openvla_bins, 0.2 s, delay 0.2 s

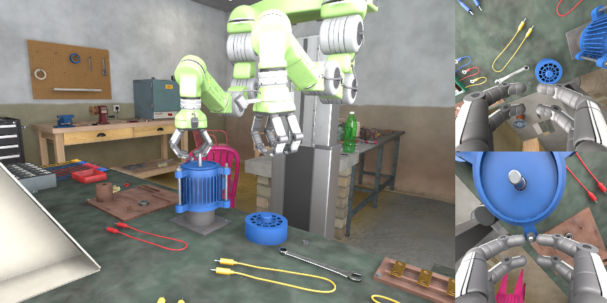R -112 19 898, -3 96 27, -96 4 -27, 15, tips 18 -16 131, 18 15 130, -18 15 131, -18 -15 130. L 105 7 650, 7 97 22, -41 -18 89, 15, tips 18 15 131, 18 -15 130, -18 -16 131, -18 16 131. Base. Camera 356, 1 -98 -18

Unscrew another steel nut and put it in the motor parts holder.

128 128 128 128 129 128 31 128 128 128 128 128 128 128 128 128 128 128 128 128 128 128 128 128 128 31 128 128 128 128 128 128 128 128 128 128 128 128 128 128 128
